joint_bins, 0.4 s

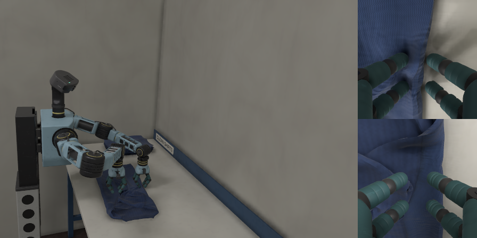R joints 105 79 -115 142 -97 81 70, 315 -247 916, 0 1 -100, -99 12 0, 20, tips 18 -18 131, 19 18 131, -19 18 131, -19 -18 131. L joints 72 -7 -88 48 -107 81 55, 516 -62 821, 1 0 -100, 100 -3 1, 19, tips 18 17 131, 19 -17 131, -19 -17 131, -19 17 131. Torso joints 690. Base. Camera -43 -1719 1750, 41 87 -27, 91 -40 9

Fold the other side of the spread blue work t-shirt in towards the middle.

128 128 128 128 128 128 128 46 128 128 128 128 128 128 128 128 128 128 128 128 129 122 129 115 129 127 121 44 128 128 128 128 128 128 128 128 128 128 128 128 128 128 128 128
